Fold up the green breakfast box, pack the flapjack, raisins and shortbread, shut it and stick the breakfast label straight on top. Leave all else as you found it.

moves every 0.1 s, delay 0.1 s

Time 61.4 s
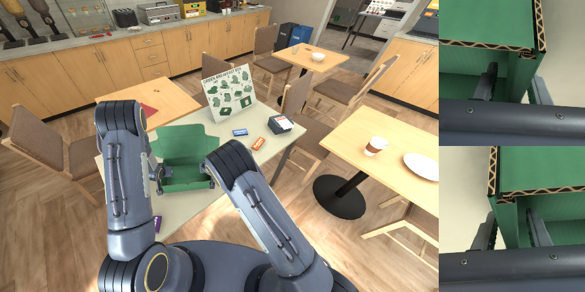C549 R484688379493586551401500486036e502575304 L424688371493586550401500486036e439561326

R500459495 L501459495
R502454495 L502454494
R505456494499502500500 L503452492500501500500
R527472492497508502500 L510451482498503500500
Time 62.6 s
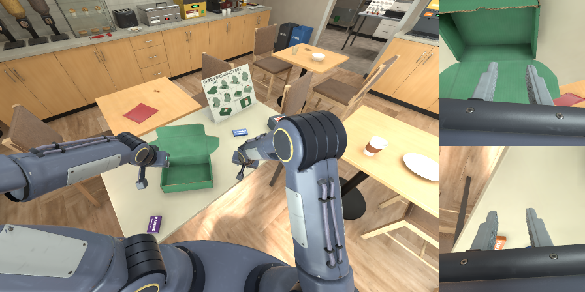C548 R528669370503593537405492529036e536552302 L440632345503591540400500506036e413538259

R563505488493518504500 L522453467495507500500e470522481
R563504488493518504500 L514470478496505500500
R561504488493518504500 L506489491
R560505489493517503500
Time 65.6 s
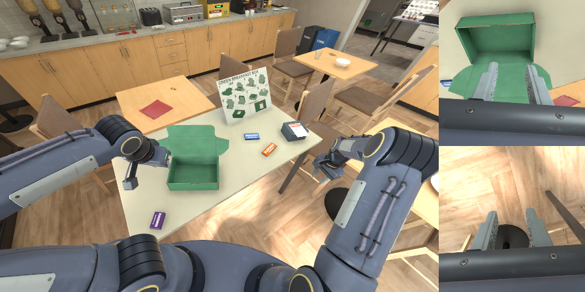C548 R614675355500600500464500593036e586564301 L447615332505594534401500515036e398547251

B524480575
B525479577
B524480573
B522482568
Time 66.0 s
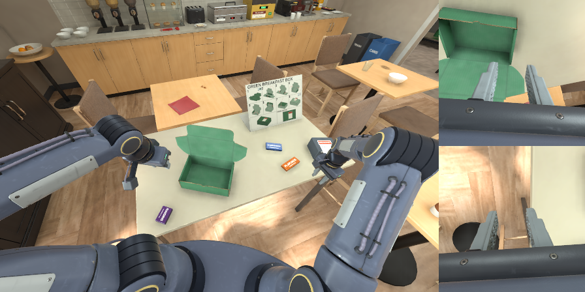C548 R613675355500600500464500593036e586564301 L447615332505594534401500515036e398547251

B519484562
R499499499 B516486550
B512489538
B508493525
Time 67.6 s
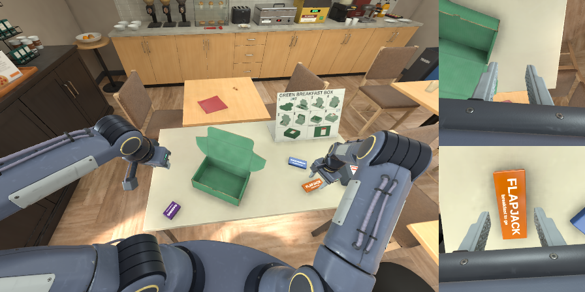C548 R615685355500600500464500593056e588570307 L447615332505594534401500515036e399547249

R502516500
R502516500
R501515499
R500509500
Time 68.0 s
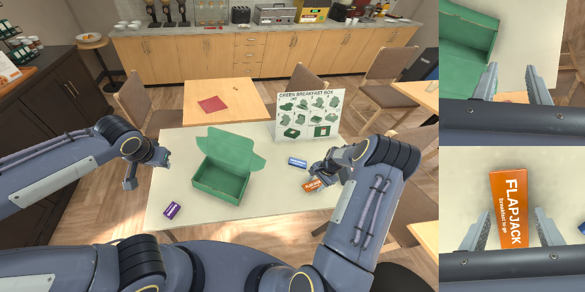C548 R616692356500600500464500593056e589575310 L447615332505594534401500515036e399547249

R499503499
hold
hold
R500499499500500500497
hold
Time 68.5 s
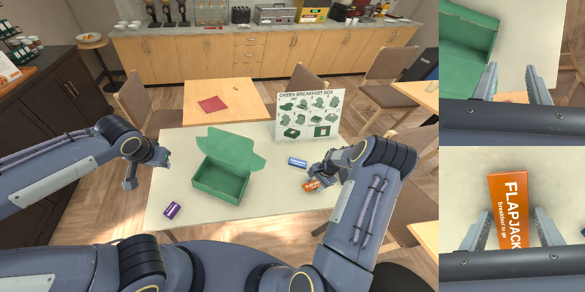C548 R616693356500600500464500593056e589576310 L447615332505594534401500515036e399547249

hold
hold
hold
R500499500500501500497
hold
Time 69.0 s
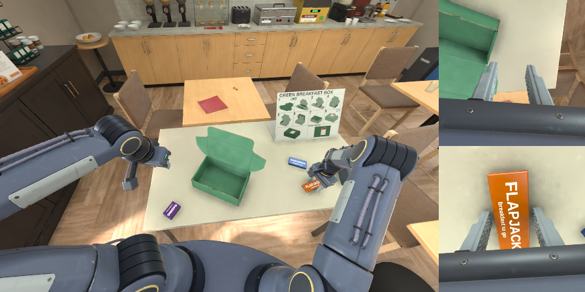C548 R616693356500600500464500593050e590576310 L447615332505594534401500515036e399547249

R500499499500500500497
hold
R500499499501500500497
hold
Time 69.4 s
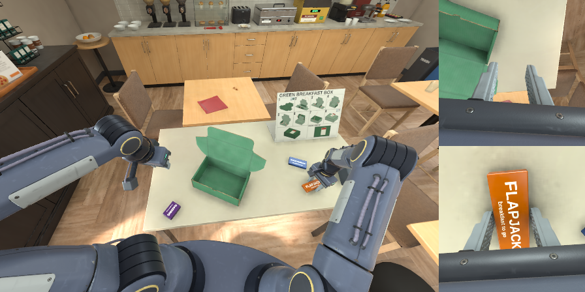C548 R616693356500600500464500593044e589576310 L447615332505594534401500515036e399547249

R500499499500500500497
hold
R499499499500500500497
hold
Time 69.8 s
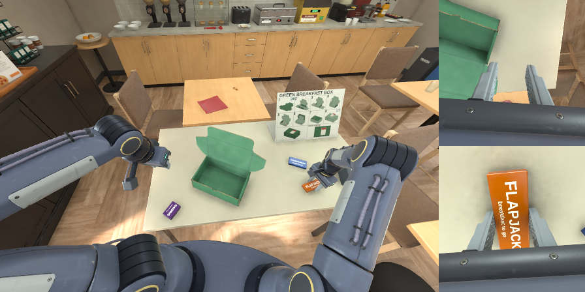C548 R616693356500600500464500593041e590576310 L447615332505594534401500515036e399547249

hold
hold
R500494500
R500488500
R500479499
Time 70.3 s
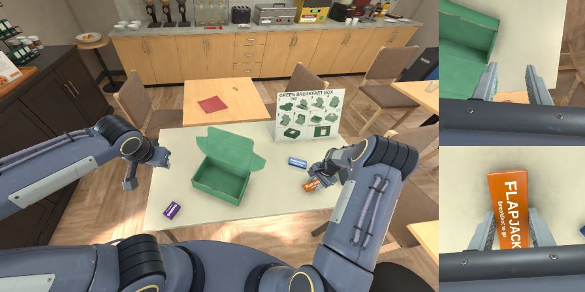C548 R616692356500600500464500593041e589576310 L447615332505594534401500515036e399547249

R500470499
R500459499
R497456496500499500500
R482461484500495500500
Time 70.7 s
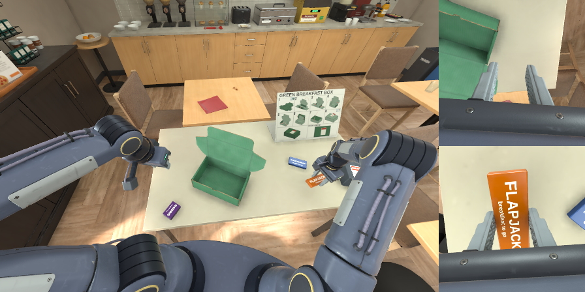C548 R616678356500600500464500593041e588568306 L447615332505594534401500515036e399547249

R466469471500492500500
R455476466500490500500
R450480468499489500500
R445485472499489500500
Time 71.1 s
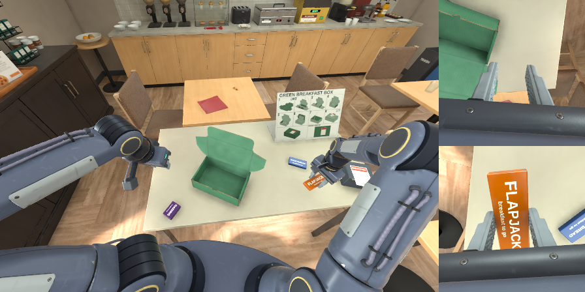C548 R601666344500600501453499588041e581553295 L447615332505594534401500515036e399547249

R444489477500490500500
R441493481500490500500
R439495485500489500500
R439499491499489500500
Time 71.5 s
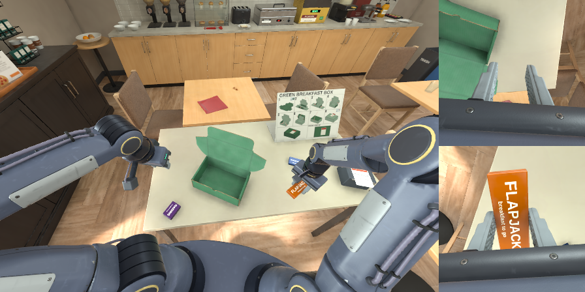C548 R577662335500600500440500580041e572543287 L447615332505594534401500515036e399547250

R439501496499490501500
R439503500500490501500
R438505504500489501500
R441506509500489500500
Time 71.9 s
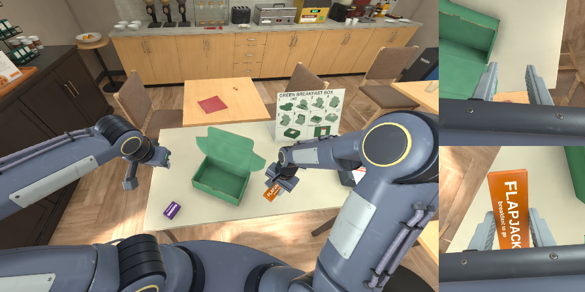C548 R551663334500600500428500569041e561541288 L447615332505594534401500515036e399547249

R442506514500490500500
R442506519500490500500
R444506523500489501500
R447506527500489501500
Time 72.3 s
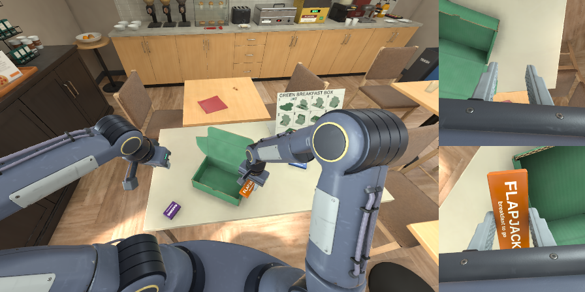C548 R526666341501600499418501558041e547545296 L447615332505594534401500515036e400547249

R449504532501490501500
R451502538501490500500
R458500538501490500500
R475500524500493501500
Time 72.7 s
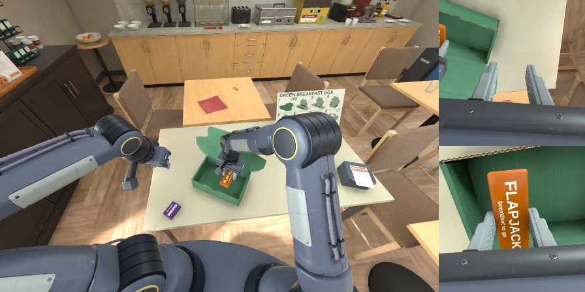C548 R505668356501600500410501544041e535554305 L447615332505594534401500515036e400547249

R492499509
hold
hold
hold
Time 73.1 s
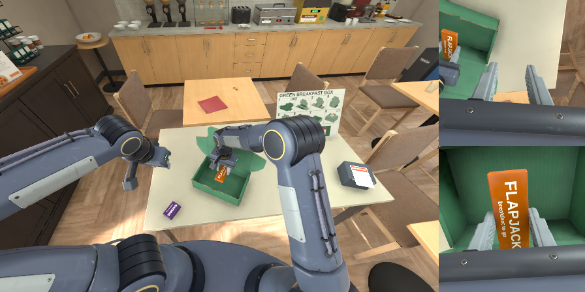C548 R500668360500600500409500540041e532559309 L447615332505594534401500515036e399547249

hold
R502499499
hold
R502499499
hold
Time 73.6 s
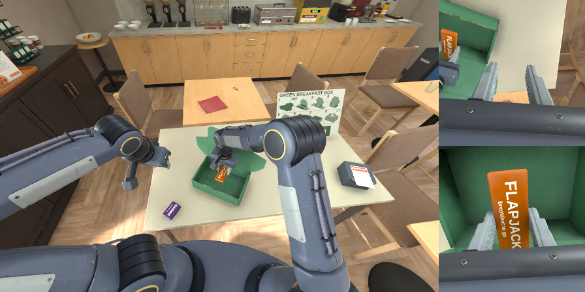C548 R501668360500600500409500541041e532559308 L447615332505594534401500515036e400547249

hold
hold
R501513499
R501526499
R501534499
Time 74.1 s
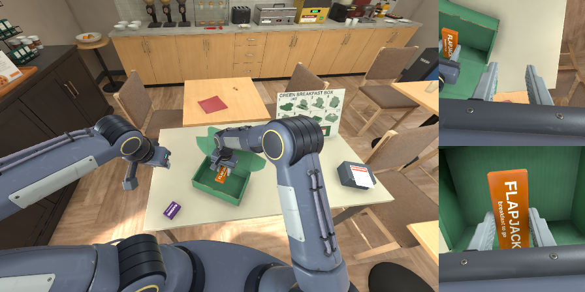C548 R501671360500600500409500541041e532560309 L447615332505594534401500515036e400547249

R500533499
R501533499
R501531499
R501525499
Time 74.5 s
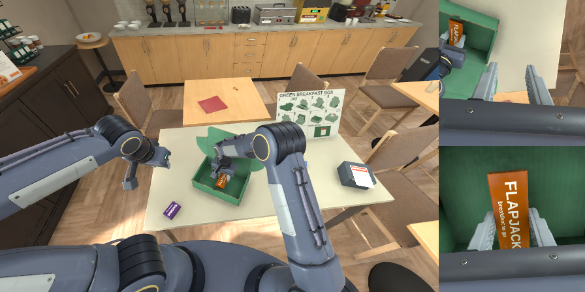C548 R501686360500600500409500541041e529568315 L447615332505594534401500515036e400547249

R500516499501500500500
R500507499
hold
R501499499
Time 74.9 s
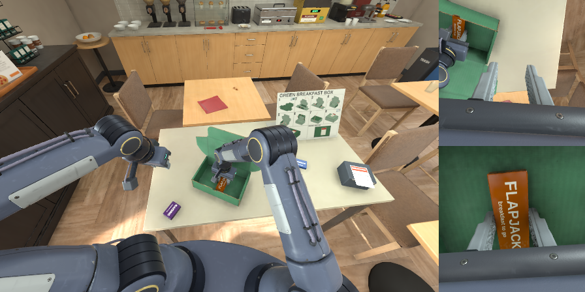C548 R501692360500600500409500541041e527573317 L447615332505594534401500515036e400547249

hold
R501499499500500500509 L500503498500501500527
L498523494496504501500
L495545491493508503500
R500498499 L495556489492510504500
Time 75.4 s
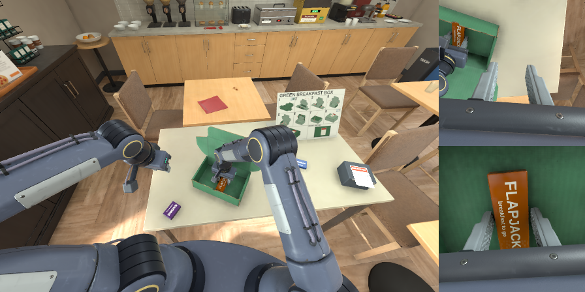C548 R501692360500600500409500541050e527573317 L446621331506595530402500519036e400546250

R501497499 L494556488491510503500
R501496499 L494556488491510503500
R501493499 L494556488491510503500
R501485499 L493555489492510504500
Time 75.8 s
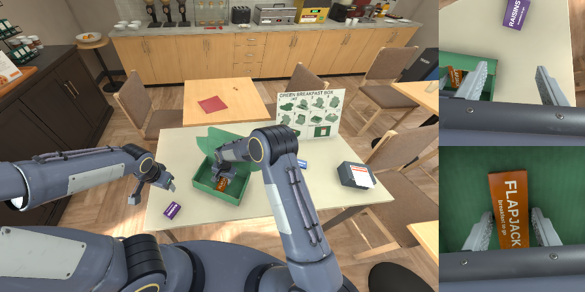C548 R501691360500600500409500541050e527572317 L444646327505599516406499534063e415537261

R500475499e508486493 L491556490492510504500
R500466499 L491555490492511504500
R500461499 L493552489492510503500
R500459499 L497533491495506501500
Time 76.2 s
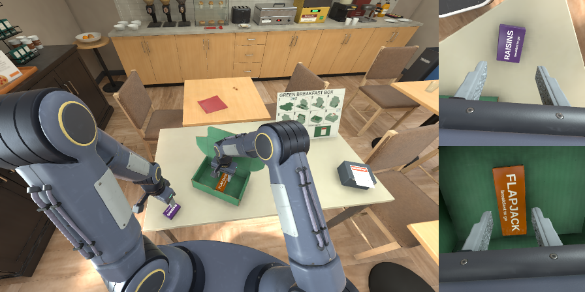C548 R501680360500600500409500541050e529566313 L440670322500600503412499547063e439535291

R502459498500501500500 L499512495
R511455492500507500500 L500499499500501500500
R522448487500514500500 L501498499
R530447485500517500500
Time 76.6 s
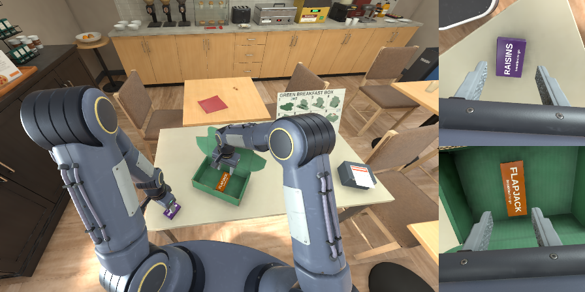C548 R504661358500600501412500547050e534556306 L439675321500600500414500551063e440541302

R533448485499518500500
R536452485499517500500
R540455487500517500500
R547460489500517500500
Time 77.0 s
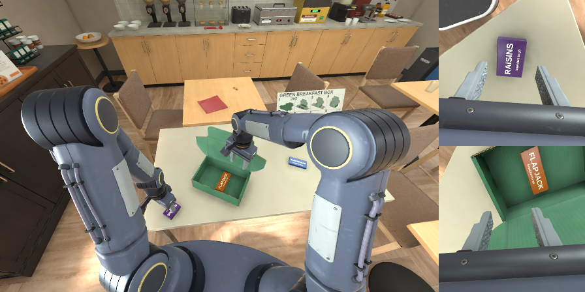C548 R518640353500600500426499567050e544543292 L439675321500600500414500551063e440541302

R552467491499517500500
R557477495499518499500
R558488499500517499500
R560500504500517500500
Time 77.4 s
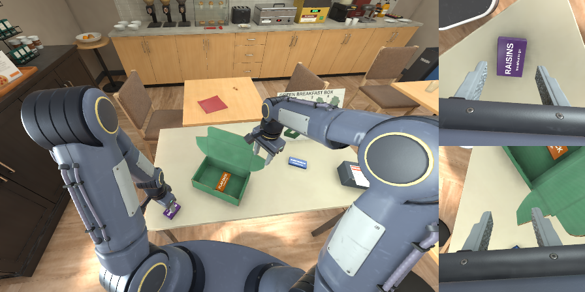C548 R540628350500600500446500584050e555537281 L439675321500600500414500551063e440541303

R560510509500517500500
R557520514500518500500
R552526517500518499500
R549531520500517499500
